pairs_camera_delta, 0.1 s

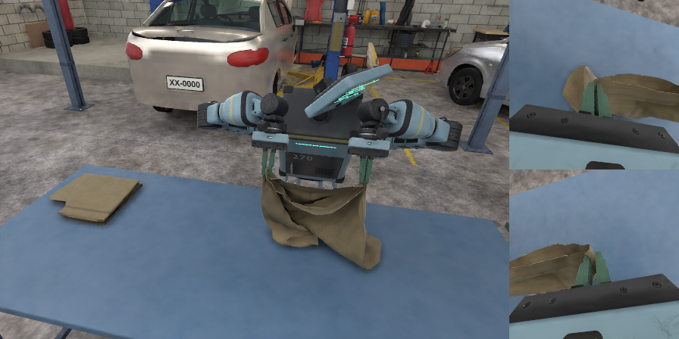R 39 6 979, -12 99 1, -98 -12 16, 8. L 332 30 935, -12 99 0, -98 -12 17, 3. Base. Camera 1588, 2 -86 -51

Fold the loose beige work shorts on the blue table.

R: position x=+5 y=-17 z=+10 rotation rx=-0.5 ry=-0.3 rz=+0.3 grip=-2 | L: position x=+4 y=-10 z=+9 rotation rx=+0.0 ry=-0.4 rz=-0.2 grip=-3 | base forward=+0 left=+0 turn_left=+0.0
